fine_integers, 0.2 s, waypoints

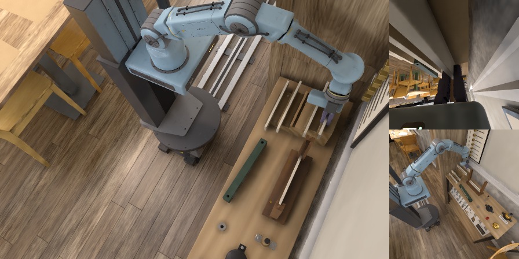R 726 -60 1014, 7 -46 -89, 100 0 8, 7. Base. Camera 682 -569 2021, -30 27 -91, 87 48 -15
72645,-6040,101435,19459,19036,-3874,672,0,0,0

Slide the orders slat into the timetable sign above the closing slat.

71723,-6054,103135,19473,19023,-3863,0,1,20,0
